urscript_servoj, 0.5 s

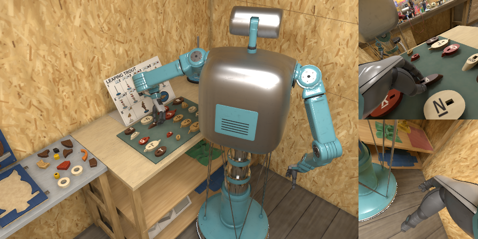R joints -31 28 -18 79 43 -19 -23, 100 -281 638, -28 3 -96, 91 34 -25, 96, tips 15 -12 123, 21 106 124, 4 106 125. L joints -46 59 21 89 88 -96 -122, 51 516 878, -34 12 -93, 35 94 0, 14, tips 15 -32 125, 21 -60 126, 4 -61 125. Torso joints 422. Base. Camera -1145 -222 1950, 71 35 -61, 41 -91 -5
servoj([-0.5339, 0.4822, -0.3085, 1.3820, 0.7528, -0.3282, -0.4085]) # right
rq_move(0) # right
set_thumb([0.015, -0.012, 0.123]) # right
set_index([0.021, 0.106, 0.124]) # right
set_middle([0.004, 0.106, 0.125]) # right
servoj([-0.8102, 1.0350, 0.3641, 1.5487, 1.5383, -1.6765, -2.1236]) # left
rq_move(218) # left
set_thumb([0.015, -0.032, 0.125]) # left
set_index([0.021, -0.060, 0.126]) # left
set_middle([0.004, -0.061, 0.125]) # left
set_torso([0.422])
set_base([0.000, 0.000, 0.0000])

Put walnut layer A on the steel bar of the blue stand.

servoj([-0.9488, 1.0284, 0.5598, 1.6679, 1.5745, -1.7526, -2.0715]) # left
rq_move(254) # left
set_thumb([0.016, -0.039, 0.123]) # left
set_index([0.020, -0.054, 0.124]) # left
set_middle([0.004, -0.059, 0.124]) # left
